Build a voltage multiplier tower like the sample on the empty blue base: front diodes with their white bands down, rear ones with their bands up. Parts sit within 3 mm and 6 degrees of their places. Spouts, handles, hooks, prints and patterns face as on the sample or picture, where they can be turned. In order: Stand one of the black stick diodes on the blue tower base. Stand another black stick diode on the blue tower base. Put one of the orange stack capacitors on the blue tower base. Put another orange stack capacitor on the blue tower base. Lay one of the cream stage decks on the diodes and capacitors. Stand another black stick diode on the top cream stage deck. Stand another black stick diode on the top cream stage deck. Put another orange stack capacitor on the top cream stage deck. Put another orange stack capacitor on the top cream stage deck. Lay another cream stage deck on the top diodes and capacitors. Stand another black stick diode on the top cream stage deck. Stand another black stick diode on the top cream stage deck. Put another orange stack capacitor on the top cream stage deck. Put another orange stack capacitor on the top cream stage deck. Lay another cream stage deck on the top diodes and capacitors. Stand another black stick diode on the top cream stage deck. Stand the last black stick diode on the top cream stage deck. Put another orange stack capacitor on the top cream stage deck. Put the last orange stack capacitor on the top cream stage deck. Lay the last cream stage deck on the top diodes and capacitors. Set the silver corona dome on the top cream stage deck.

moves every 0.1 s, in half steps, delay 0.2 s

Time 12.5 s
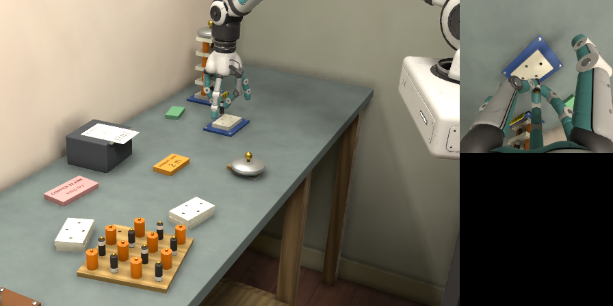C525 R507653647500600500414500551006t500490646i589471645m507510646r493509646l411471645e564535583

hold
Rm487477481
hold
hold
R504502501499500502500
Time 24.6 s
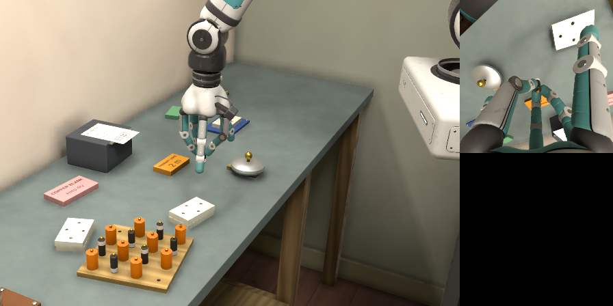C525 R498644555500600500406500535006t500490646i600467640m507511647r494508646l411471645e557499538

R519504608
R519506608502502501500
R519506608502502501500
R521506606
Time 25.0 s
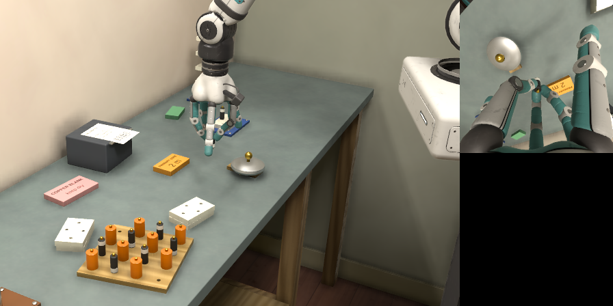C525 R503645578500600499407501537006t500490646i600467640m507510647r494509646l411471645e559503550

R521504606500504500500
R521506606
R518506606503502500500
R519506605503502500500
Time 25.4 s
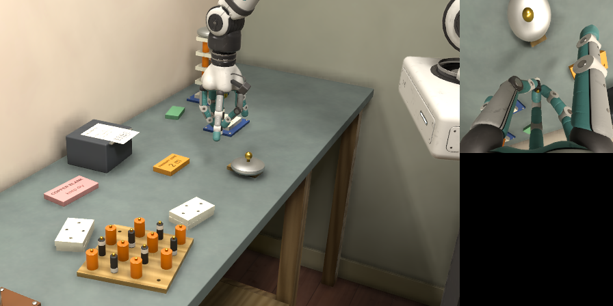C525 R507647602500600499408500538006t500490646i600467640m507510647r494509646l411471645e562508562

R519506605
R519506605500504500500
R518508596
R516510584502502501500
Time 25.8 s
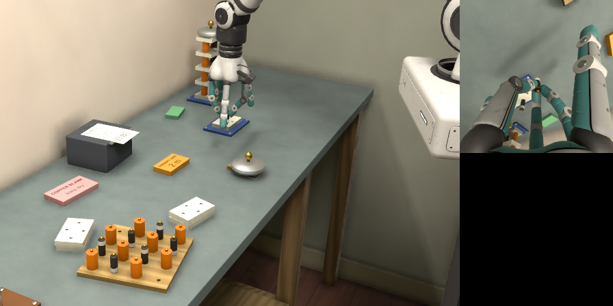C525 R511649625500600499408500540006t500490646i600467640m507510647r494509646l411471645e564517573

R511512556
R507512529
R502506510
hold
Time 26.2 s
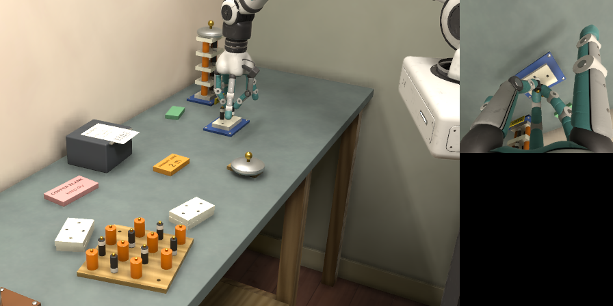C525 R514652643500600499409500541006t500490646i600467640m507510647r494509646l411471645e567527582

hold
R503498497
hold
R503498497
R502498494
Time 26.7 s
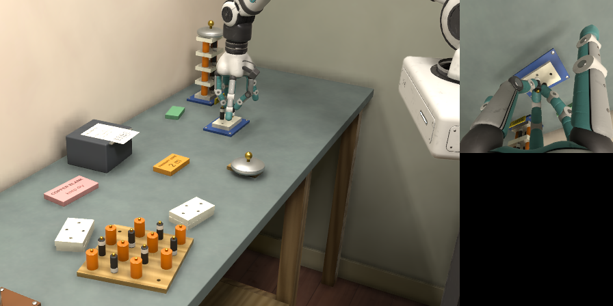C525 R514653645500600500409500541006t500490646i600467640m507510647r494509646l411471645e567528583

hold
hold
Rt500526481m484476479r515481483
R501496498
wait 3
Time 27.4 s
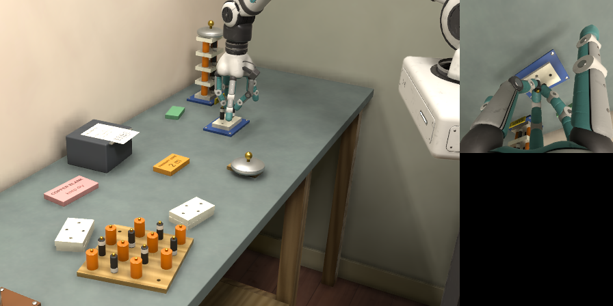C525 R514653644500600500409500541006t500490646i600467640m507510647r494508646l411471645e567528582

hold
R504502498499502504500
R506508500498502509500
R506508500499500507500
R501508498
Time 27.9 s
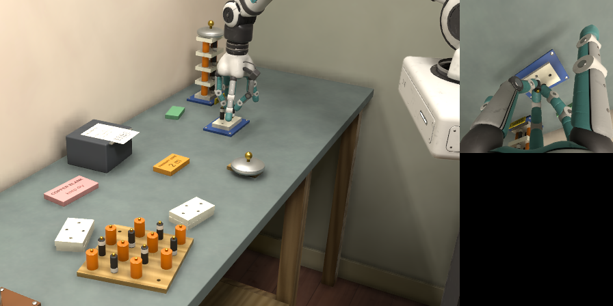C525 R515653644498600499409498542006t500490646i600467640m507510647r494508646l411471645e567528583

R500508497
R501506496
R503504497
R501504498
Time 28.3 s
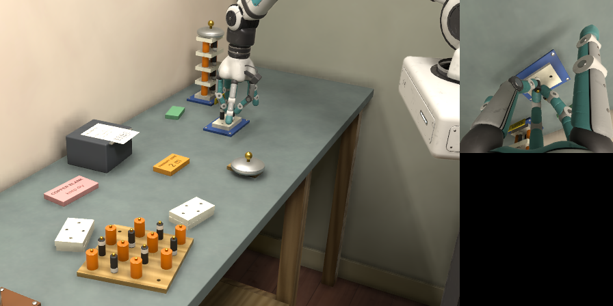C525 R515656644496600499409497542006t500490646i600467640m507510647r494508646l411471645e568529583

R501506498
R503508497
R503506497
R503508497
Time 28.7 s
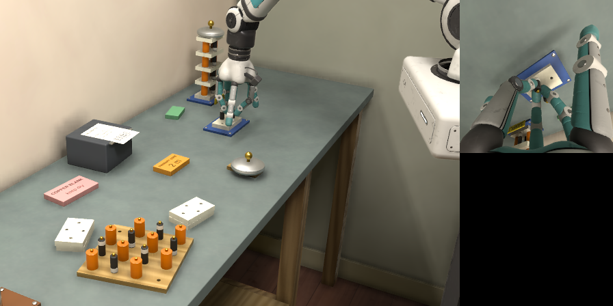C525 R515657644496600499409496542006t500490646i600467640m507510647r494508646l411471645e567530584

R503510497
R504512495
hold
hold
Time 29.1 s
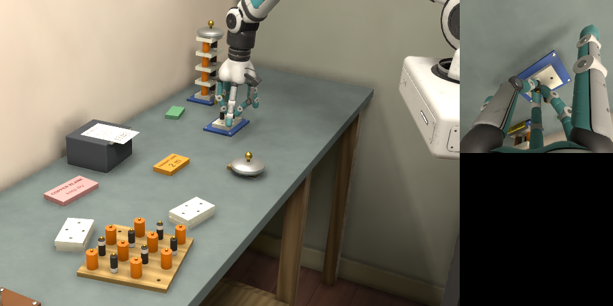C525 R515657644495600499409496542006t500490646i600467640m507510647r494508646l411471645e567530584

R503506497
R501500498t501520486m488481485r512486488
R501498498t500507496m496493496r504495497
Rt500499500m499500500r500501500
Rm500501500
Rr500501499
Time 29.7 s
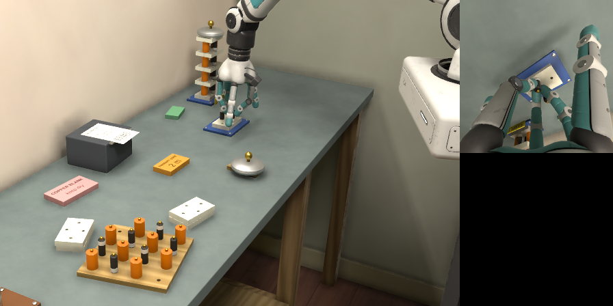C525 R515657644496600499409496542008t500489646i600467640m508511647r494509646l411471645e567530584

Rt500500499m500500499
Rt500498499m501502499r499502499
Rt500494499i504499497m503504499r496505500l492497496
Rt500493500i508497493m504505499r496506500l487496492
Rt500496501m502502500r497504501l487496492
R501494498i506498495r499501501l488496492
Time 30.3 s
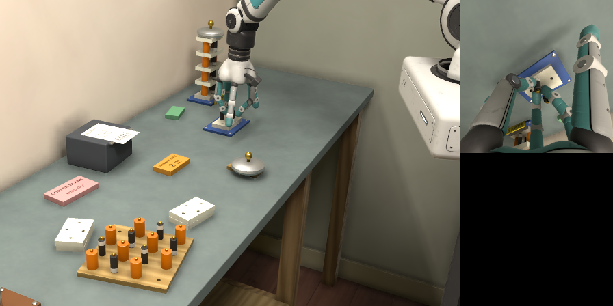C525 R515657644496600499409497542014t500485646i600467640m509513646r492512645l409470645e567530584

R501480498l489496491
R501466496t500497500i505499496m501502500r498502500l492497493
R498460480i510497491m502502500r498503500l494498495
R497464461i509497492
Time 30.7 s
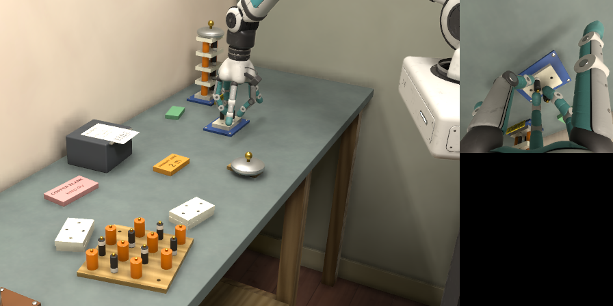C525 R515656644496600499409496542022t500481647i604466637m511516646r489515646l393465634e568529584

R491472433
R486480408501498498500
R484486392i501500499
R483492389
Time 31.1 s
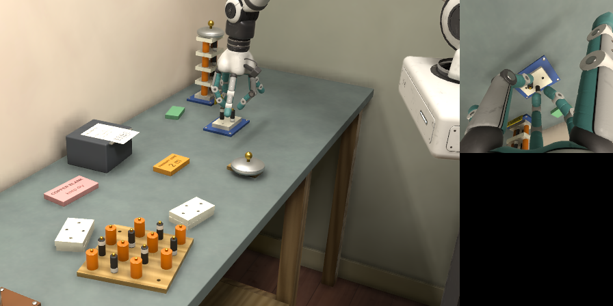C525 R513649636495600499409496542028t500478647i612464630m513518646r487518646l387463629e568520579

R485496391
R484496392
R484498392498498499500
R485498391
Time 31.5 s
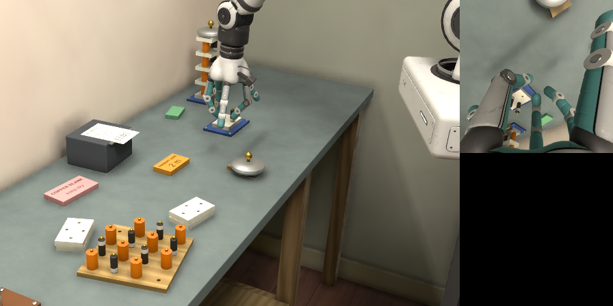C525 R509647613496600500409497541028t500478646i613464629m513518646r487518647l387463629e564510567

R485498391
R484498392
R484498392
R484498392500498497500
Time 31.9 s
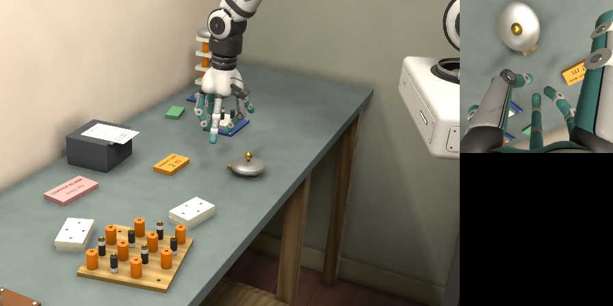C525 R505647589497600500409497540028t500478646i613463629m513518646r487518647l387463629e561504556

R482496391
R484498392
R484498392
R484498392
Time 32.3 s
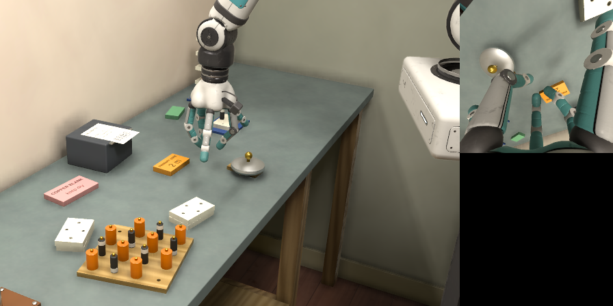C525 R501647566498600500408498540028t500478646i613464629m513518646r487518647l387463629e557501544

R484498392
R485498393498498499500
R485498393
R484498392
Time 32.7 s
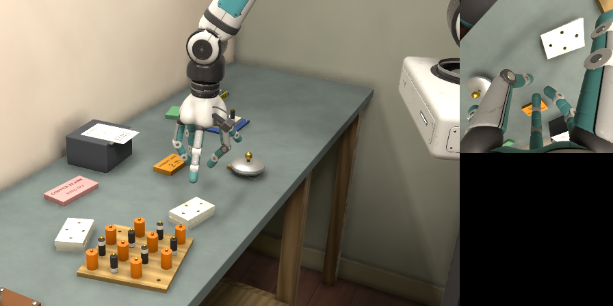C525 R496647542498600500408498540028t500478646i613464629m513518646r487518647l387463629e555500531

R482498394
R482498394500498500500
R485498393
R484498395
